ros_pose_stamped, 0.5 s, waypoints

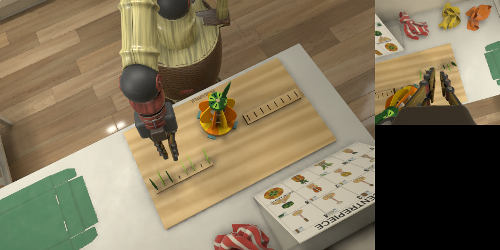R 571 -63 257, 29 4 -96, 11 -99 -1, 13. Camera 780 28 1028, -34 -4 -94, 12 99 -8
pose: {position: {x: 0.5707, y: -0.0627, z: 0.2574}, orientation: {x: -0.988, y: -0.056, z: -0.145, w: 0.012}}
gripper: {position: 0.0130}

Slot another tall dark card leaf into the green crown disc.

pose: {position: {x: 0.5981, y: -0.0962, z: 0.1315}, orientation: {x: -0.975, y: -0.163, z: -0.147, w: 0.023}}
